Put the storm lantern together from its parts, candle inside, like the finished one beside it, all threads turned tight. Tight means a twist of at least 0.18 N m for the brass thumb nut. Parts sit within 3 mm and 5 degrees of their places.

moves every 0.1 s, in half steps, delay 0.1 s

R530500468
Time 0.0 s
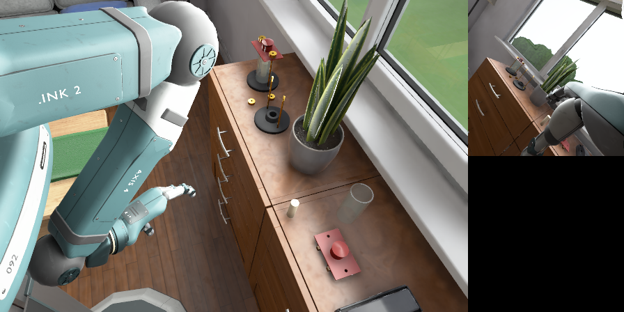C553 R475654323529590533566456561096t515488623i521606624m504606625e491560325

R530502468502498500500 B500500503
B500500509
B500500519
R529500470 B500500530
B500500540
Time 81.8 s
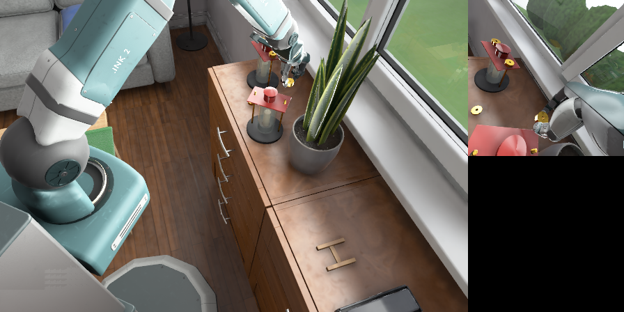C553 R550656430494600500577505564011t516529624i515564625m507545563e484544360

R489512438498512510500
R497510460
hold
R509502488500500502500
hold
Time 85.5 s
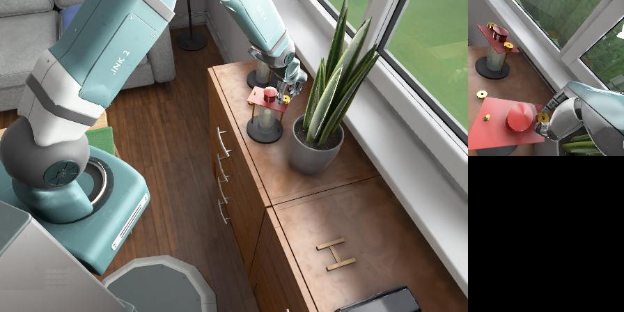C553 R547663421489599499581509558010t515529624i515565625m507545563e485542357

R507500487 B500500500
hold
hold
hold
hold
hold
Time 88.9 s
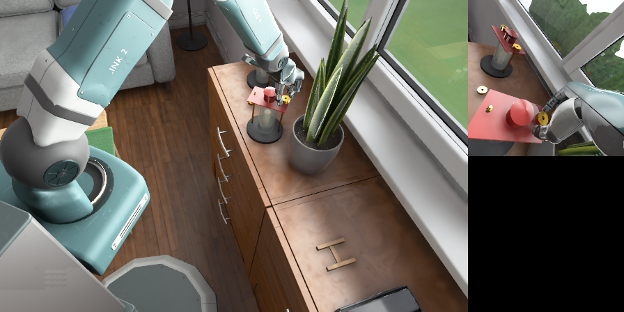C553 R547663421500600499574501567018t515524624i515570625m506543574e485542357

Rt500504500i500495500
Rt500504500i500495500
R508502490t500504500i500495500
Rt500501500i500499500
Rt500504499i501496499m500500499
Rt500508498i501493498m500500497
hold
Rt501509498i501492498m500500497
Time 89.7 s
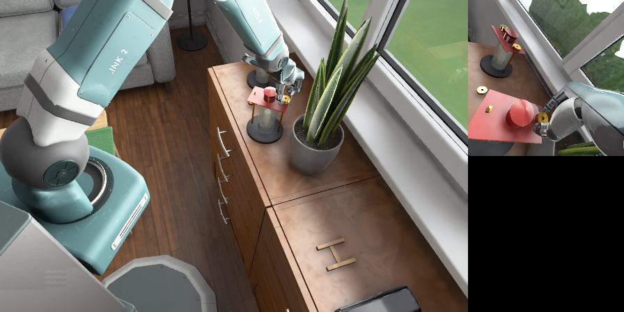C553 R548663421500600499574501567010t515528624i516564626m506544572e485542357

Rm500500497
Rm500500497
Rm500500497
hold
Rm500500497
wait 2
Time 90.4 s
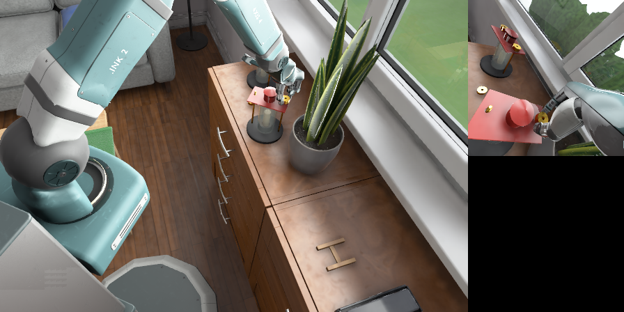C553 R548663421500600499574501567010t515529624i516563625m506544567e485542357

Rm500500497
hold
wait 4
Rt500504499i500497499m500500501
Rt500496500i500504500m500500502
Rt499495500i502505500m500500503
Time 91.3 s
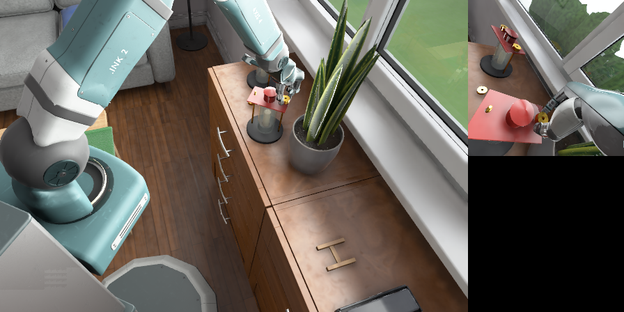C553 R548663421500600499574501567010t515528624i516563625m506544563e485542357

Rt493497500i507503500m500500503
Rt488502500i512498500m500500503
Rt485507500i513494500
Rt490508500i509492500m500500502
Rt497509500i502492500
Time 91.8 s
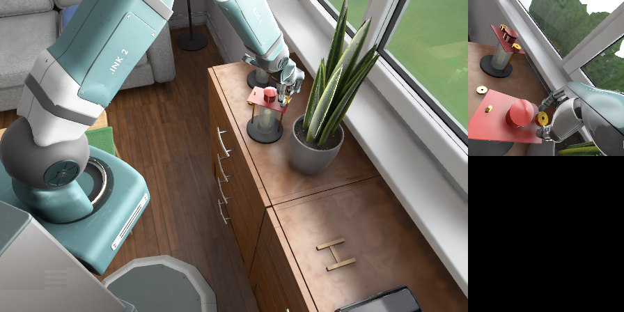C553 R548663421500600499574501567012t504527625i527565626m506544567e485542357

Rt505510499i497490498
Rt508510499i494490497m500500501
Rt508505500i495494498
Rt508504500
Rt509504499i495495498
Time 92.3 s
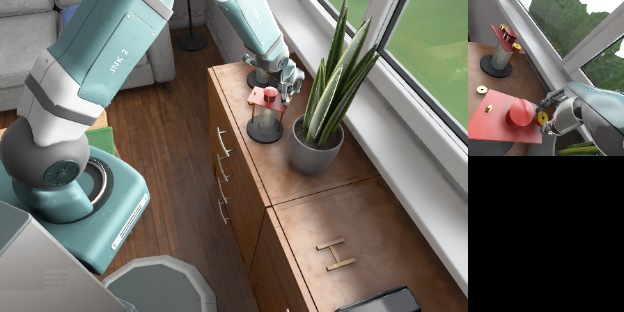C553 R548663421500600499574501567000t502535624i528557625m506544569e485542357

Rt510504499i495495498
Rt511505498i494495497m500500501
Rt511506498i493494497
R505500489t511507498i493494497
Rt511508498
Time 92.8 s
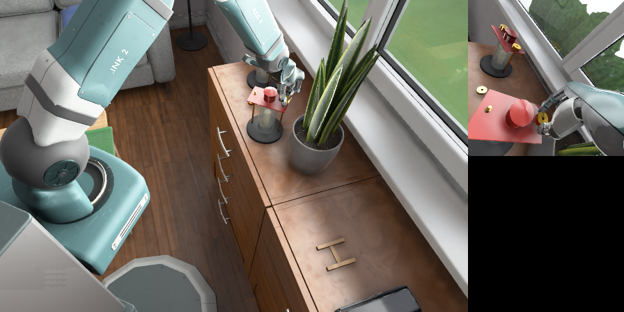C553 R548663421500600499574501567007t508530625i522561626m506544570e485542357

hold
Rt505499500i498501500
Rt503496499i499504500
Rt502495500i499504500
Rt496497500i503503500
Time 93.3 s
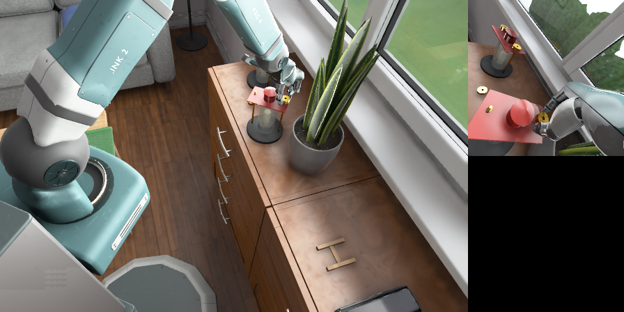C553 R547663421500600499574501567012t516527625i515565626m506544570e485542357

Rt489500500i510500500
Rt484505500i514495500
Rt485508500i513493500
Rt493509500i506492500
Rt502510499i499491498
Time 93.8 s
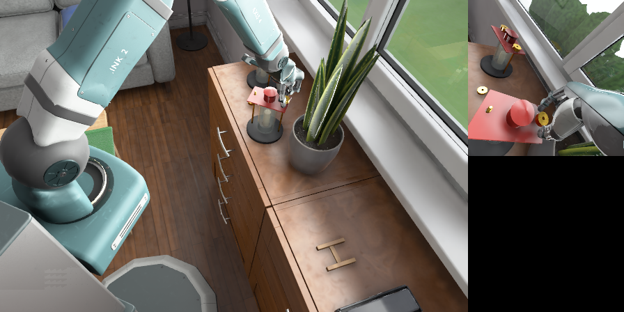C553 R547663421500600499574501567011t501528625i529563626m506544570e485542357

Rt508511499i494490498
Rt509506500
hold
Rt509504499i496495498
Rt510504499i495495498
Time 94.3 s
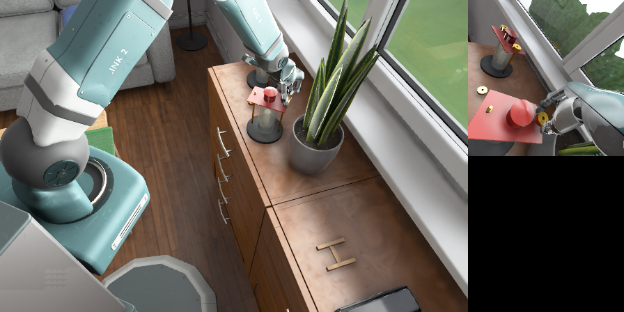C553 R547663421500600499574501567001t502535625i528558626m506544570e485542357

Rt511504498i494495497
Rt511505498i493495497
Rt511507498i493494497
Rt511508498i494493498
Rt510509498
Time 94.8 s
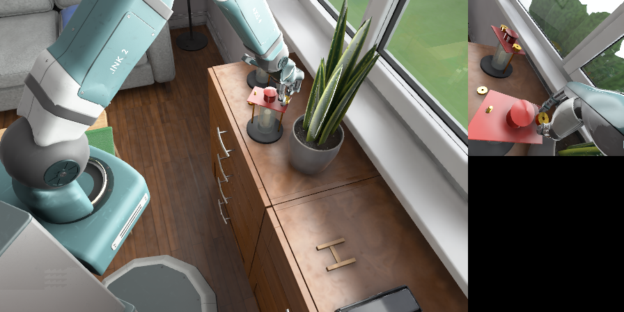C553 R547663421500600499574501567008t509529625i520562626m506544570e485542357

Rt506500500i498500500
Rt503497500i499502500
Rt502495499i499504499
Rt498496499i501503499
Rt491499500i507501500
